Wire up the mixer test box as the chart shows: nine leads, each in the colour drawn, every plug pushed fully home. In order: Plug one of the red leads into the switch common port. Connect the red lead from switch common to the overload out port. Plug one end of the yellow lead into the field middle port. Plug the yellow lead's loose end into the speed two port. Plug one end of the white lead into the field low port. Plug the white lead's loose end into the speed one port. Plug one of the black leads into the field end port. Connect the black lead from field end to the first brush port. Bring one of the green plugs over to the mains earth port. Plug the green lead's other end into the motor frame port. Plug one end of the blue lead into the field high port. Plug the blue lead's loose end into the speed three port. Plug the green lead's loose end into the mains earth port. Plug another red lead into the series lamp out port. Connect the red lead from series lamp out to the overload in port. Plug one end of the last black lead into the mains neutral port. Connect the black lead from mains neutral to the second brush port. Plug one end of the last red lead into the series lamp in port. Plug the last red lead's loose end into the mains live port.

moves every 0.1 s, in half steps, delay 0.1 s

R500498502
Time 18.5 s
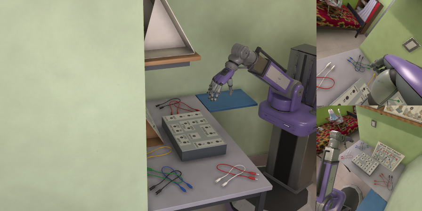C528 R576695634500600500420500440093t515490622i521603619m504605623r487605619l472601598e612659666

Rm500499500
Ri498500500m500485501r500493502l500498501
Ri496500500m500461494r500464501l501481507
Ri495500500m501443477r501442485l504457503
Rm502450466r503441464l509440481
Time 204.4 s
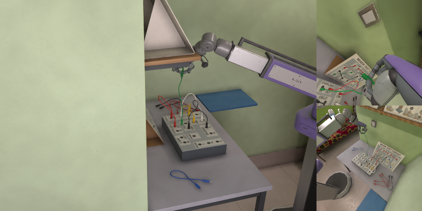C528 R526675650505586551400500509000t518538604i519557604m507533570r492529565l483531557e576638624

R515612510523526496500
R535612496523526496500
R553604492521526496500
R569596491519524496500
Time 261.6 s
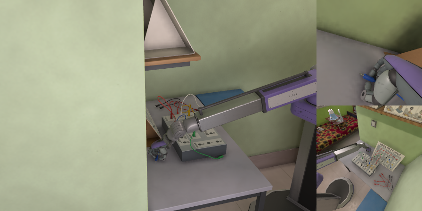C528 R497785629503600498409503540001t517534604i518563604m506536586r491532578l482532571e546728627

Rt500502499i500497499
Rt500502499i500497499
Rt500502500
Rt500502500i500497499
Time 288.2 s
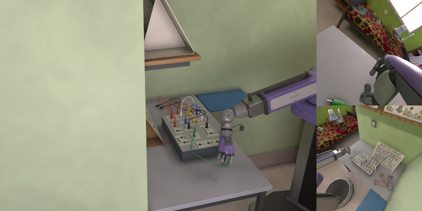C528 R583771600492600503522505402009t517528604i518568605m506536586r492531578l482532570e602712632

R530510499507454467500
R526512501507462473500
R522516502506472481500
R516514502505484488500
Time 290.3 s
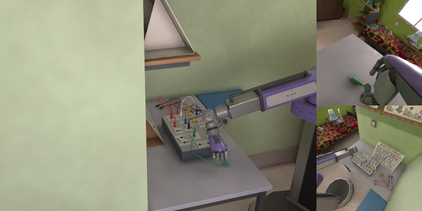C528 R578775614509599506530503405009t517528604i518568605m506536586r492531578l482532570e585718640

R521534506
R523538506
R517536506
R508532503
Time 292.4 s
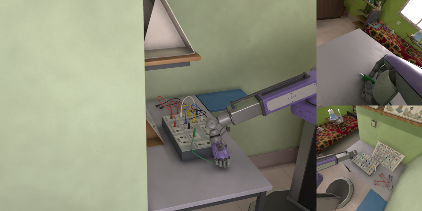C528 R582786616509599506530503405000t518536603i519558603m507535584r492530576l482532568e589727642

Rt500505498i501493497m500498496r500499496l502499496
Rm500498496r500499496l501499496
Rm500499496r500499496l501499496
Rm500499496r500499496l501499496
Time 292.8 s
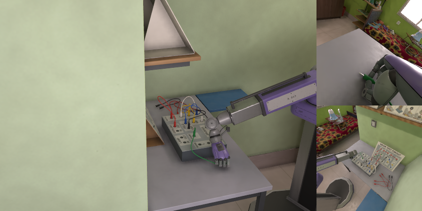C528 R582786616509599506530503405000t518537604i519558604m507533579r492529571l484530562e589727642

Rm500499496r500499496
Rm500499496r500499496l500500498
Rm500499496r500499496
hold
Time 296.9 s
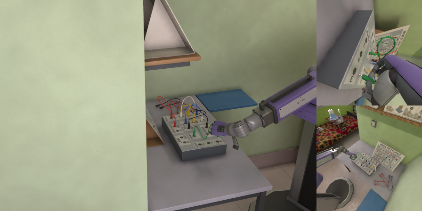C528 R578758651518560578403500523000t518537605i520556603m507532570r492529565l483531557e618717617

R500502502
R496508500t503519487i504484488
R496510500
R498510500
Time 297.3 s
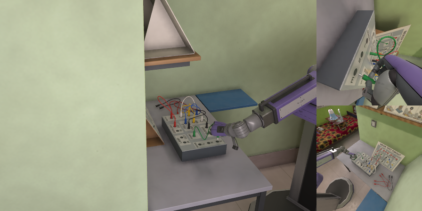C528 R577760650518560578403500523000t517537605i519556603m507532570r492529565l483531557e617718617

R500508502
R500508502
R500506498
R501502494
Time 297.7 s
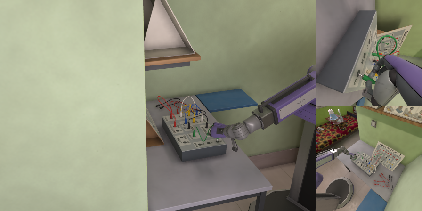C528 R577762650518560578403500523000t517537605i519556603m507532570r492529565l483531557e617720617

R501500492
R499498492
R499500490
R499500490
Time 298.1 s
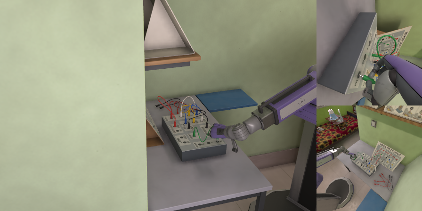C528 R577762649518560578403500523000t517537605i519556603m507532570r492529565l483531557e616720615

R499502488
R499502488
R499504490
hold
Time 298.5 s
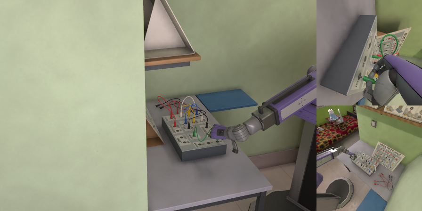C528 R577762647518560578403500523000t517537605i519556603m507532570r492529565l483531557e616720614

hold
hold
hold
R500502498
R500506498
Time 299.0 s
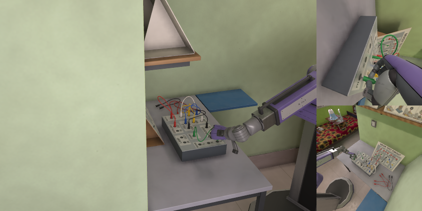C528 R577762646518560578403500523000t517537605i519556603m507532570r492529565l483531557e616720613

R500510498
R500512498
R500512498
R500512500
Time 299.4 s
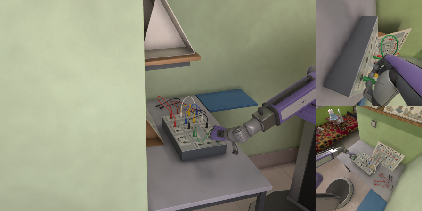C528 R577763646518560578403499523000t516537605i519556603m507532570r492529565l483531557e616721613

R500514502
R500516502
hold
hold
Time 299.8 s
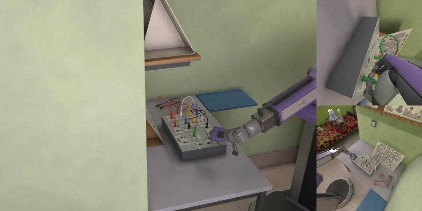C528 R577765646518560578403500523000t516537604i519556603m507532570r492529565l483531557e616723613

hold
R500504502t504517489i504485489m500500501r499500500
R500502502t503508495i501495496m500501507r499500503l501499505
Rt501496499i499507501m500503514r499501509l499500508
R500498500t500493498i498511502m500503510l500501508
R497486486t501490501i498512503m500501505l500501506
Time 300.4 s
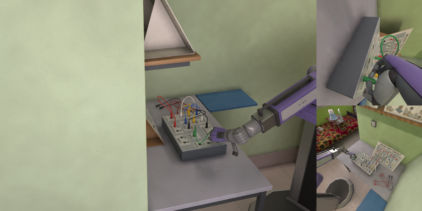C528 R577765646518560578403500523000t517534603i518562604m507534581r491529572l483531564e616723613

R493470471t501493501i499506501m499501503r500501504l500500502
R489456455t501497501m499501503r500501503l500500502
R487448450i500499500m500501503r500501503l500501502
R492446461m500501503r500501502l500501505
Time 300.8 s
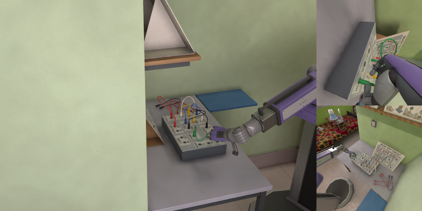C528 R575758639518560578403500523009t518528604i517568605m506535584r491530576l482531566e614716606

R494442477
R495426487l500501502
R493408491
R488392501l500500501
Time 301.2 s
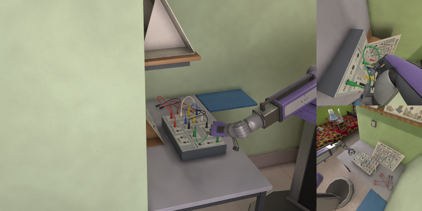C528 R573742633518560578403500523009t518528604i518567605m506536587r491531579l482532570e613704603

R482384516l500500501
R476390542
R469400565498498500500
R465416587492492501500
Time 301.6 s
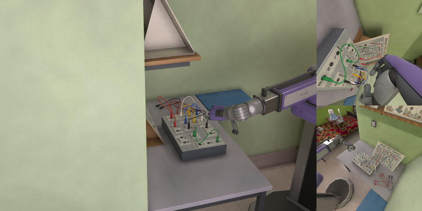C528 R568720640518561577403500522009t518528604i518567605m506536587r491531579l482532570e609685609

R463432603483486504500
R462450613477480504500
R460464618474478503500
R457476622474478503500
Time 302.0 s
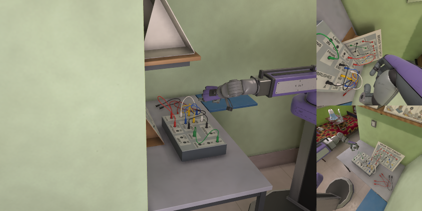C528 R560709662508572569401502510009t518528604i518567605m506536587r491531579l482532570e608672633

R457484622474476503500
R459492624472476503500
R459500624470476501500
R459508626470476499500
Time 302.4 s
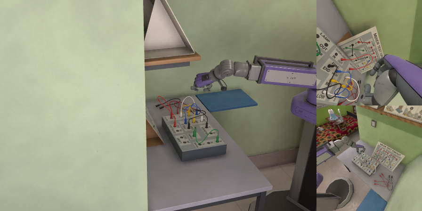C528 R552708683500583556400502496009t518528604i518567605m506536587r491531579l482532570e604667663

R459514624472478497500
R459520622472478497500
R459526620472478497500
R459536620470476495500
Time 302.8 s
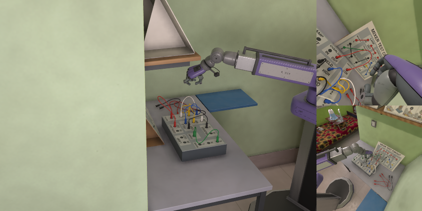C528 R542712710494594535403503477009t518528604i518567605m506536587r491531579l482532570e595667695

R462544617473478491500
R462552611473478491500
R465560605475478491500
R468572597475480489500
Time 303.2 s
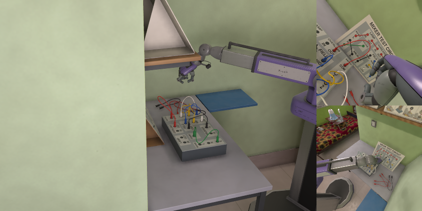C528 R535722730496598517407503463009t518528604i518567605m506536587r491531579l482532570e582674727

R471584587479482490500
R474594574483486492500
R480602560488490495500
R487612545
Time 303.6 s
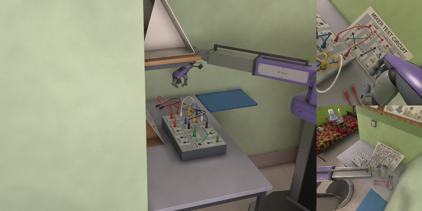C528 R529743748502600502413503451009t518528604i518567605m506536587r491531579l482532570e571690750

R489616531
R494608519
R495598512
R495580506500500500500
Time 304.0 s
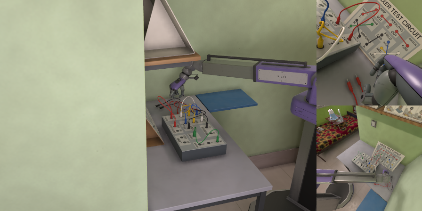C528 R527763753503600501413503450009t518528604i518567605m506536587r491531579l482532570e568711755

R498560502
R500532502
R500510500502500500500
hold
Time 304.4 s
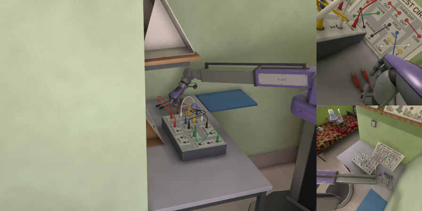C528 R526774754503600501413503450009t518528604i518567605m506536587r491531579l482532570e567718756

hold
R502496498
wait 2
R502496496
hold
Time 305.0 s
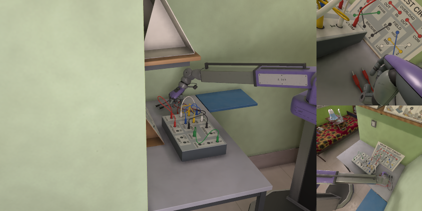C528 R526774754503600502413503450009t518528604i518567605m506536587r491531579l482532570e568718756

hold
hold
R505510492
R507522487500502500500
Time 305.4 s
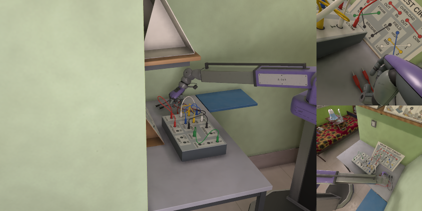C528 R527775753503600502413503450009t518528604i518567605m506536587r491531579l482532570e568718755

R510534483
R512538483
R509536489
R505532494
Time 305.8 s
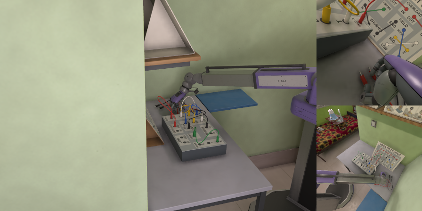C528 R529783750503600501413503451009t518528604i518567605m506536587r491531579l482532570e570725753

R502524498500502500500
R500514498
R500504498
hold
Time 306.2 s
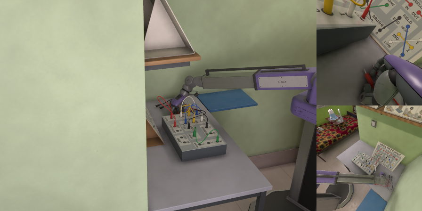C528 R528786750503600501412503452009t518528604i518567604m506536587r491531579l482532570e570728753

R502502498t500502500i500499501
Rt500505500i501496500
hold
Rt500504500i500496500
Ri500496500
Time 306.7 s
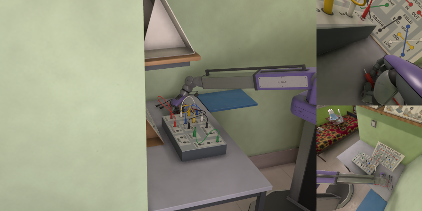C528 R528786750503600501412503452002t518532604i519562604m506536587r491531579l482532570e570728752

Rt500502500i500496500
Rt500498499i500500501
Rt500501498i500499499m500500499r500500498l500500499
Rt501504497i501497498m500498496r500499496l501499497
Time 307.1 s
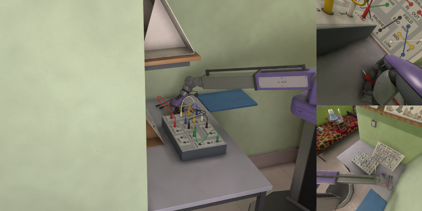C528 R529786750503600501412503452000t518533603i519560603m506536586r491531578l482532569e570728752

Rt501507497i501494497l501499496
Rt500505498i501495498m500498496r500499496l502499496
Rt500505499i501495498m500498496r500499496l502500496
Rt500505499i501495498m500498496r500499496l501500496
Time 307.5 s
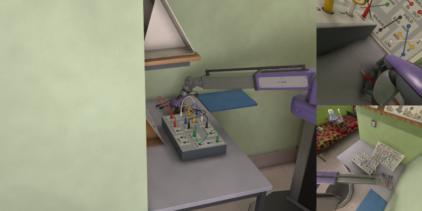C528 R529786750503600501412503452000t518536603i519558603m506533581r492530573l484531564e570728752

Ri501494498m500499496r500499496l501499496
Rm500499496r500499496l500499496
Ri501494497m500499496r500499496l500500497
Rm500499496r500499496l500500498
